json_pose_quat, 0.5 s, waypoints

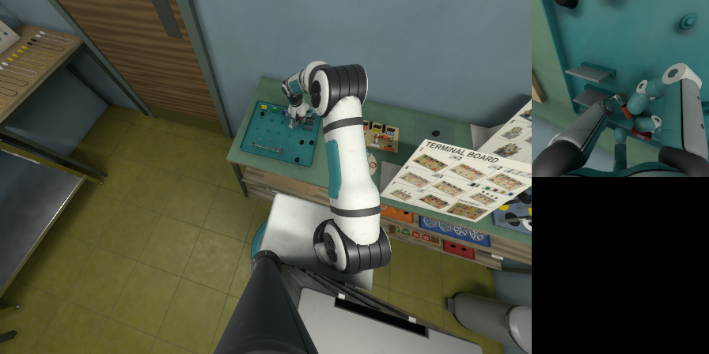R 666 196 19, 12 -32 -94, 72 68 -14, 20, tips 0 0 146, 25 -8 108, 16 22 108, -16 22 108, -26 -8 108. Base. Camera -4 204 818, 35 10 -93, 28 -96 0
{"arm": {"position": [0.666, 0.196, 0.019], "rotation": [0.120, 0.378, 0.909, -0.127], "gripper": 0.020, "thumb": [0.000, 0.000, 0.146], "index": [0.025, -0.008, 0.108], "middle": [0.016, 0.022, 0.108], "ring": [-0.016, 0.022, 0.108], "little": [-0.026, -0.008, 0.108]}, "base": [0.000, 0.000, 0.000]}

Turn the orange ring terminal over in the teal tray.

{"arm": {"position": [0.659, 0.195, 0.017], "rotation": [0.128, 0.418, 0.888, -0.143], "gripper": 0.023, "thumb": [0.000, -0.005, 0.149], "index": [0.026, -0.008, 0.108], "little": [-0.026, -0.009, 0.109]}}
